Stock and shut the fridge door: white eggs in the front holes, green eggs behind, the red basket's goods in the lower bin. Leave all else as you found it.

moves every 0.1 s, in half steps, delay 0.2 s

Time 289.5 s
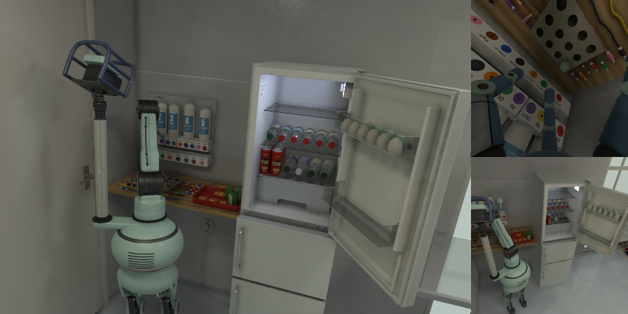C518 R382665789522591534402519511100t500446646i597556627m493504646e395588688

R466584553495506504500
R468582553497506503500
R471576549497506503500
R477562538497506503500
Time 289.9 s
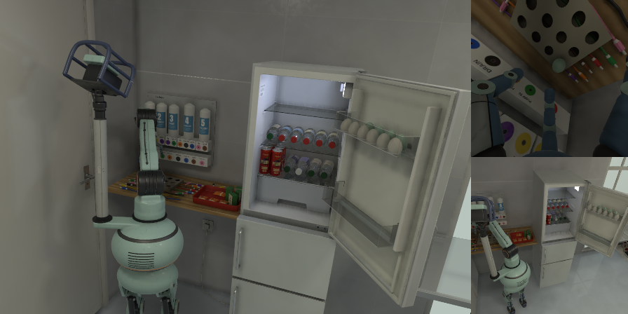C518 R375684801521593529403517516100t500446646i597556627m493504646e389603704

R484546529
R491524515
hold
hold
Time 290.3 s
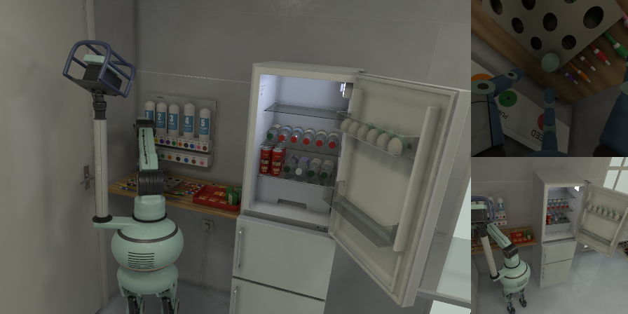C518 R370697810521594526403516519100t500446646i597556627m493504646e385619713

hold
hold
hold
R502522504501502502500
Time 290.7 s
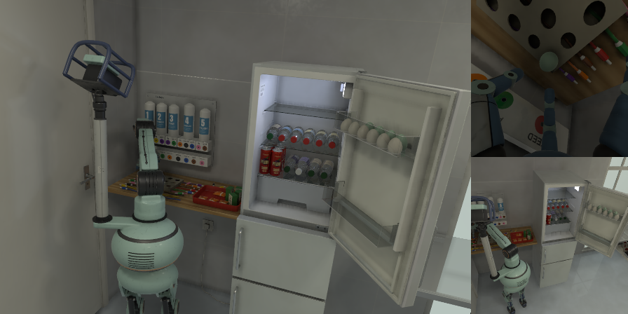C518 R369698810520594527403516519100t500446646i597556627m493504646e385620714

R502544506
R502552506500502500500
R501550502
R500546500
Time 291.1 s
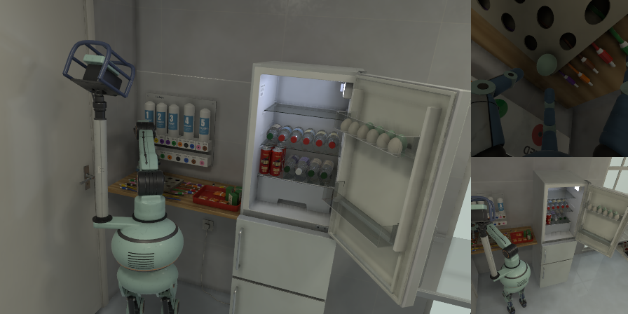C518 R370704811520594527403515520100t500446646i597556627m493504646e385622715

R500542500
R500536500
R502530499
R504522498
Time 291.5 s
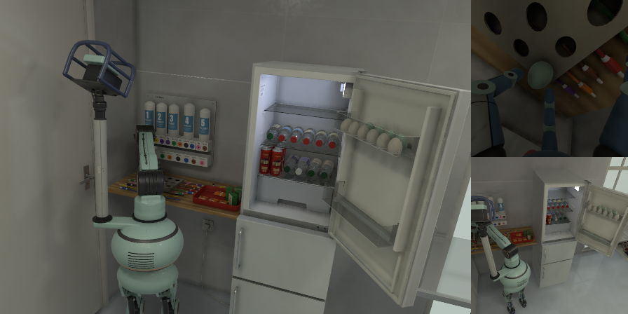C518 R370714811520594527403515520100t500446646i597556627m493504646e384626717

R504514500
R502508499
Rm501499500
R500500500
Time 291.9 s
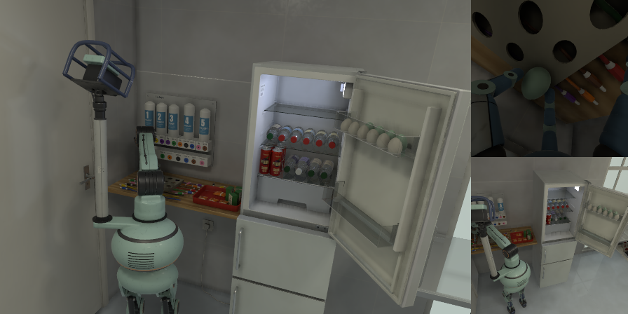C518 R370718811520594527403515520100t500446646i597556627m493504647e384628718

Rm501498500
Rt500508500m501498500
hold
Rt500508500m501498499
Rt500512499
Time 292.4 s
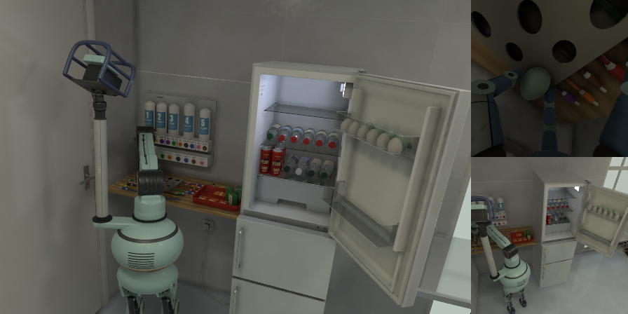C518 R370718811520594527403515520099t500447646i597556627m493504647e384628718

Rt500512499m500498498
Rt500513499m499497499
Rt500513498m499494498
Rm501492497
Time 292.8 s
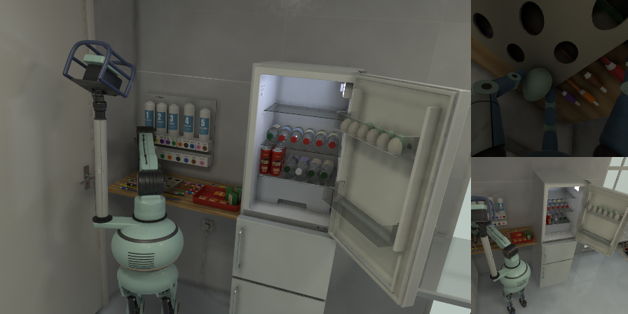C518 R370718811520594527403515520097t500452646i597556627m493507647e384628718

Rm503490496
hold
hold
R500488500
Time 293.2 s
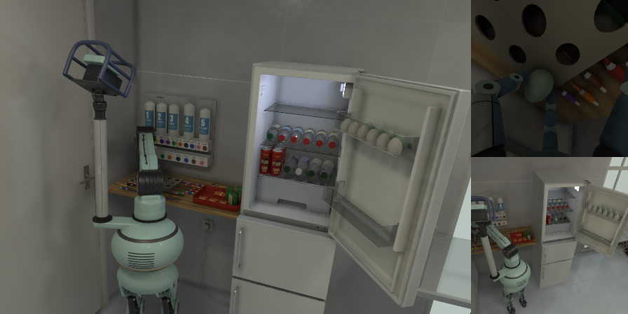C518 R370718811520594527403515520097t500455646i597556627m491508647e384628718

R500472500
R500452500
R500440500
R502420499
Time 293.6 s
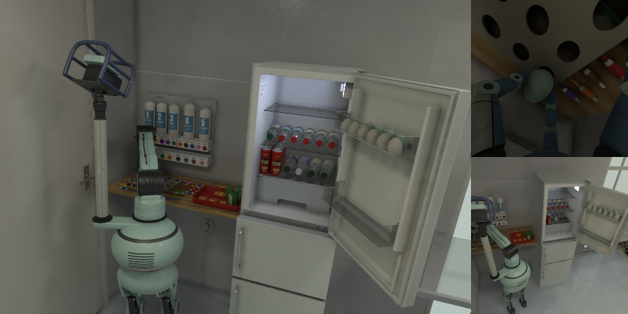C518 R370714811520594527403515520097t500455646i597556627m491508647e384627717

R503406497
R507400486500498500500
R512400473502496499500
R520402459503494497500
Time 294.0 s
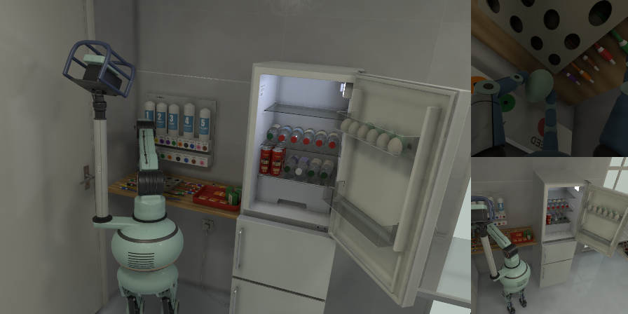C518 R371697810520594527403515520097t500455646i597556627m491508647e386620714

R524408449505492496500
R528410443505492496500
R529412440503492497500
R529412440504492498500
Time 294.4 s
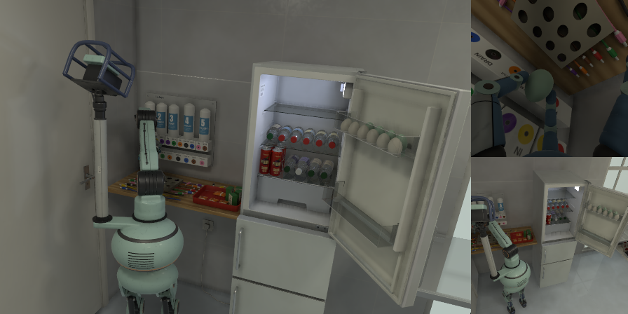C518 R375676801520593531403516516097t500455646i597556627m491508647e389603703

R528414443505492496500
R529412440505492496500
R529412440505490496500
R529412440505490496500
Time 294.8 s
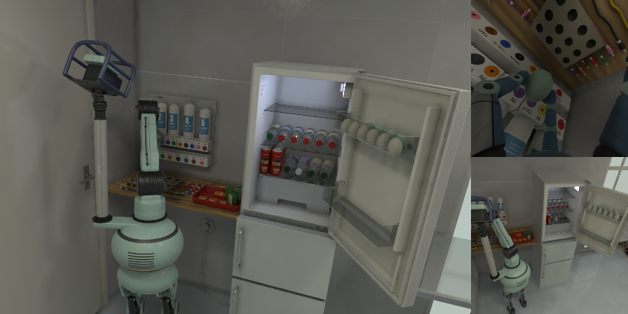C518 R382657789520591536402518510097t500455646i597556627m491508647e395587687

R530412442503492497500
R528414443503492497500
R528414443505492496500
R529412440505492496500
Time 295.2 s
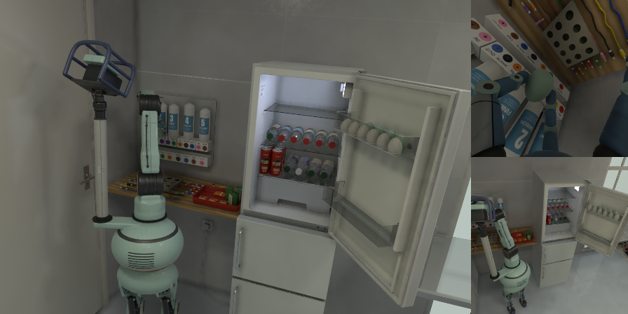C518 R388638776520589541402520504097t500455646i597556627m491508647e401577669

R529412440505492496500
R528414443506490498500
R528414443506490498500
R529412440505492496500
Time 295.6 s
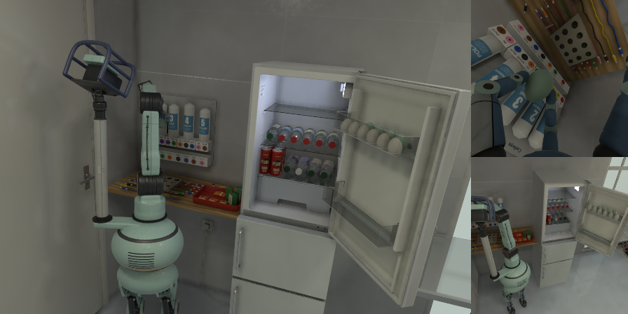C518 R394619763519586547403522498097t500455646i597556627m491508647e407572653

R529412440505492496500
R529412440505492496500
R530414442505492496500
R530412442505492496500
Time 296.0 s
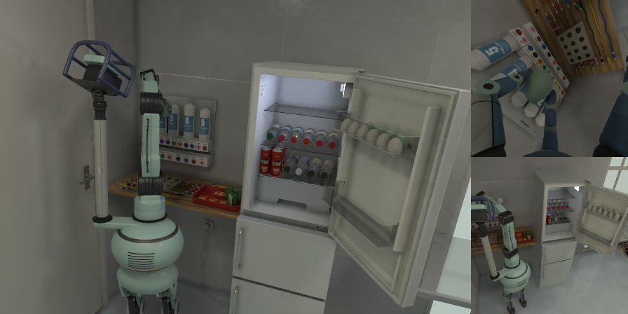C518 R400600750517584552403525492097t500455646i597556627m491508647e411570639

R527412441506490498500
R527414441506490498500
R530414442505492496500
R530414442505492496500
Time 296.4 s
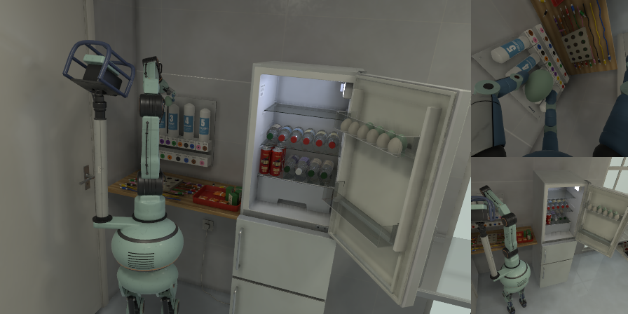C518 R407581738515581556405527486097t500455646i597556627m491508647e413570628

R528414443503492497500
R530414442505492496500
R528414443506492498500
R526418443506492498500
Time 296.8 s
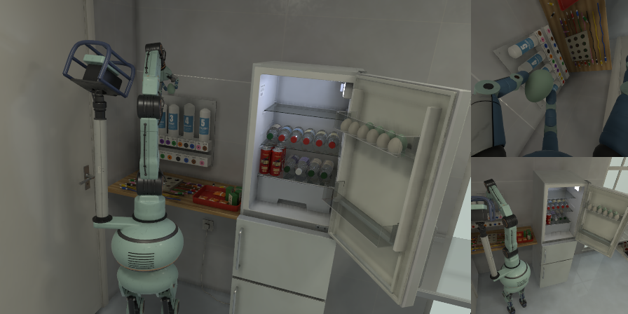C518 R413562725514579560407530481097t500455646i597556627m491508647e413570623

R526424448505492496500
R521438458503494497500
R516456471501496497500
R509476485502496499500
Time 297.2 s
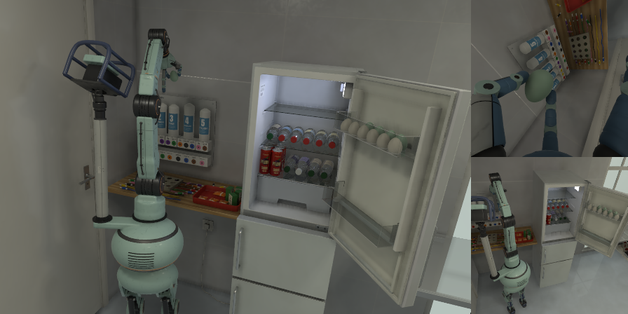C518 R419544713511576564409534477097t500455646i597556627m491508647e409570626

hold
hold
hold
hold
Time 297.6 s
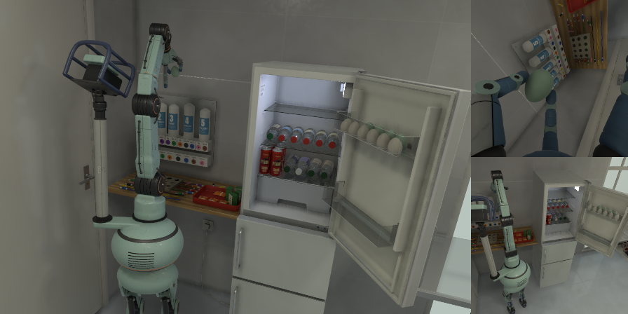C518 R420540710510575565409534475097t500455646i597556627m491508647e408570630

B498498499
B495494496
B491491493
B487487491
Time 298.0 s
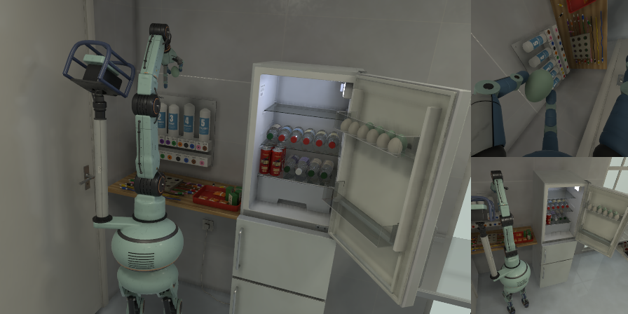C518 R420540710511575565409534475097t500455646i597556627m491508647e408570629

B483483489
B479480486
B476477484
B473474482
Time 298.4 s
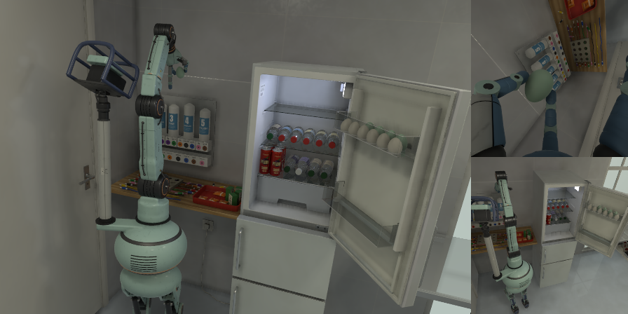C518 R429540704513575565409534478097t500455646i597556627m491508647e413570625

B471471480
B468469478
B466467477
B464465476
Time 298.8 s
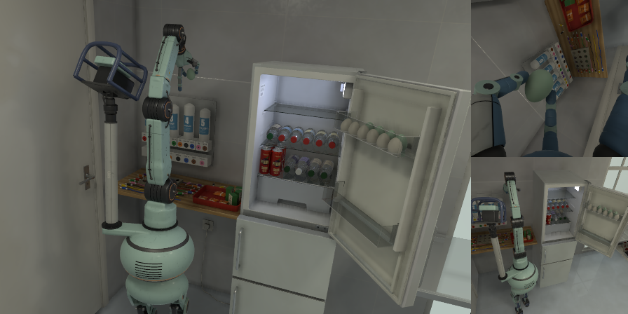C518 R445540691516575564408534483097t500455646i597556627m491508647e424570613

B463464475
B462463474
B461463473
B461463473
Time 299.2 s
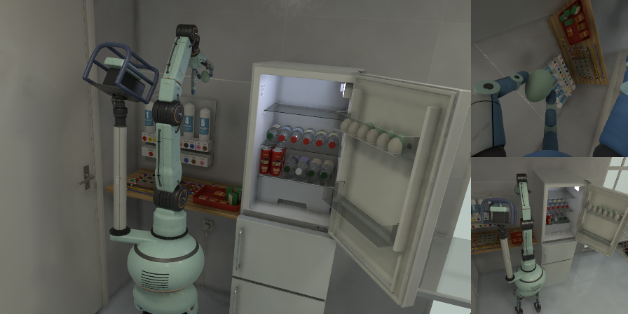C518 R464540673521575563407534490097t500455646i597556627m491508647e437570597

B460462473
B461463474
B462463474
B464464475
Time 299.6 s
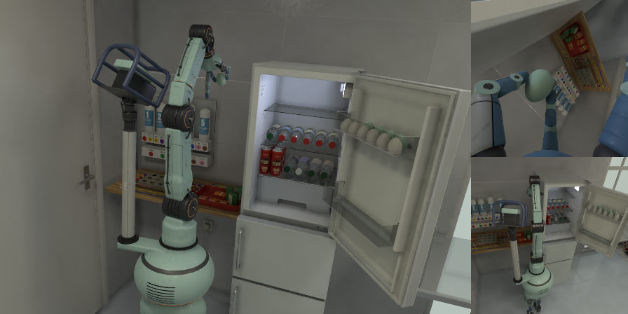C518 R486540649526575561406534499097t500455646i597556627m491508647e454570574

B465466476
B467468478
B470471479
B472473481
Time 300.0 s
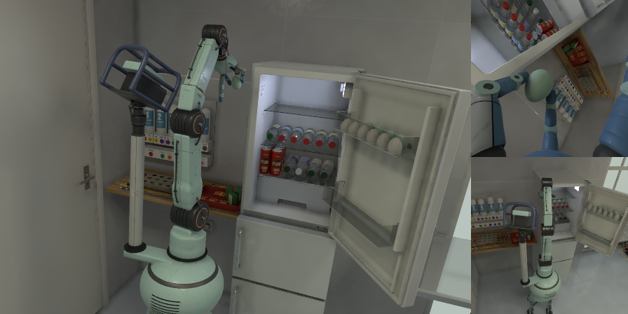C518 R500540630530575559406534505097t500455646i597556627m491508647e462570560

B475476483
B478479485
B482482487
B485485490
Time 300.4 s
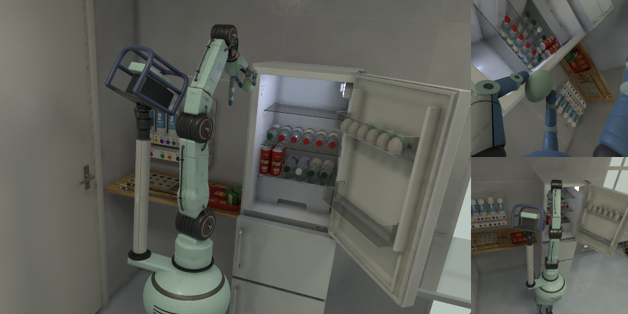C518 R511540614533575557407534510097t500455646i597556627m491508647e470570545

B489489493
B493493495
B497496497
B502497495
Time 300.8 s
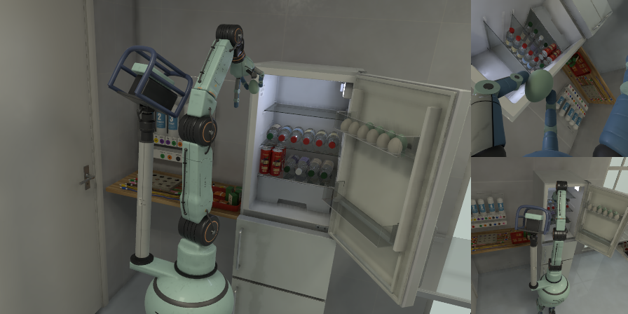C518 R517540605535575556407534513097t500455646i597556627m491508647e474570536

B508494486
B515487473
B522480460
B529474449
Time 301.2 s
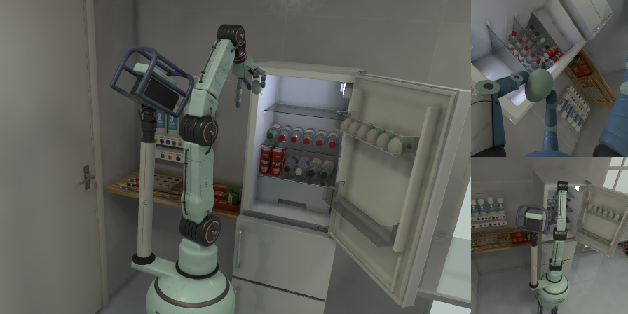C518 R520540605537575555407534515097t500455646i597556627m491508647e475570537

B534469439
B537466432
B539463427
B541462424
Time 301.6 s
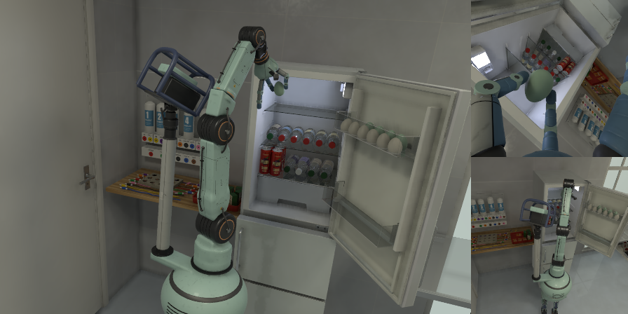C518 R546540605545575548411534530097t500455646i597556627m491508647e489570544

B541462424
B540462425
B538464430
B535468436
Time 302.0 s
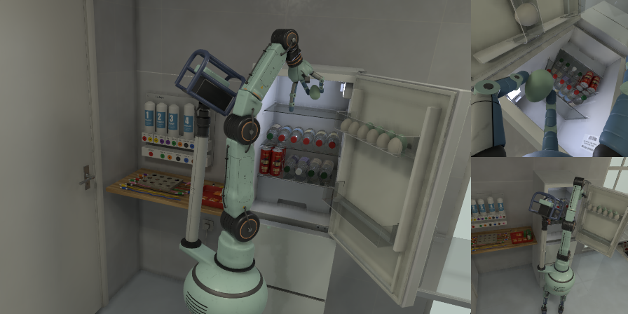C518 R581540598555575537420534549097t500455646i597556627m491508647e511570551

B530473445
B524478456
B518484468
B511491480
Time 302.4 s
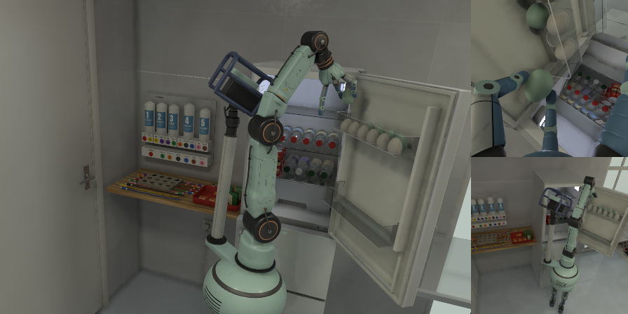C518 R608540586560575526430534563097t500455646i597556627m491508647e531570553

hold
hold
hold
hold
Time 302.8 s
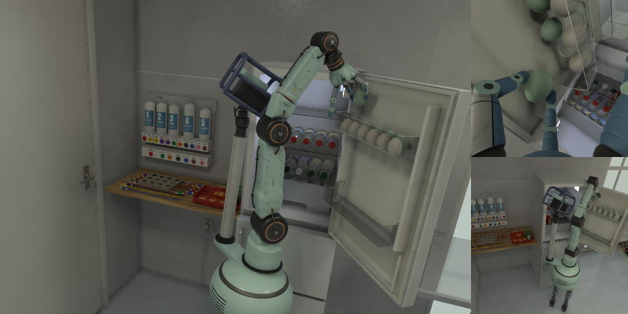C518 R615540582562575523434534567097t500455646i597556627m491508647e538570553

hold
hold
hold
hold
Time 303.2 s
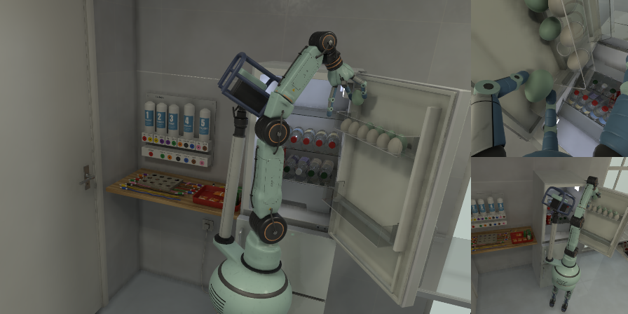C518 R614540582562575523434534566097t500455646i597556627m491508647e538570553

hold
hold
R522514503497502506500
R542530505496502514500
R544544505494502519500
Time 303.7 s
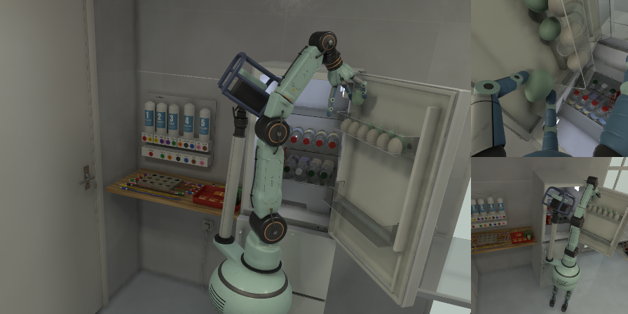C518 R614540582562575523434534566097t500455646i597556627m491508647e538570553

R530550503493502521500
R512548501493500521500
R500544500494500519500
R498540500496500518500
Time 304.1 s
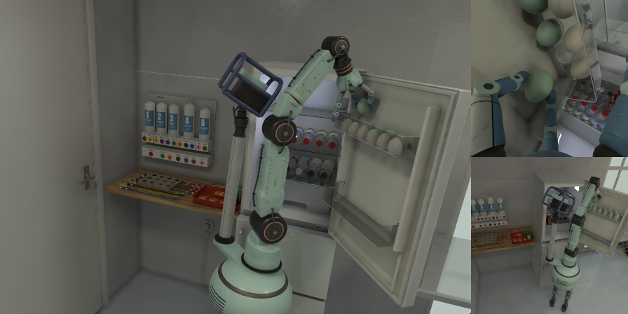C518 R622549583552583519431528566097t500455646i597556627m491508647e545570556

R500534500496500516500
R500530498496500514500
R500526498497500512500
R498522498497500510500
